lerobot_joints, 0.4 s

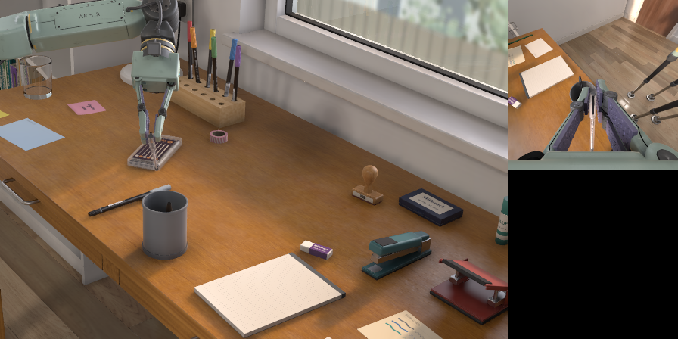R joints -96 99 83 80 -148 -102 -91, 580 291 209, 8 -76 -64, -99 -10 0, 10. Torso joints 571. Camera 860 -1061 838, -6 89 -45, 99 9 5
{"j1.pos": -95.8, "j2.pos": 98.6, "j3.pos": 82.6, "j4.pos": 80.4, "j5.pos": -148.2, "j6.pos": -102.0, "j7.pos": -91.4, "grip.pos": 8, "t1.pos": 571.3}

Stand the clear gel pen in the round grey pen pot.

{"j1.pos": -98.7, "j2.pos": 89.4, "j3.pos": 75.8, "j4.pos": 91.3, "j5.pos": -157.6, "j6.pos": -85.3, "j7.pos": -107.2, "grip.pos": 0, "t1.pos": 571.4}
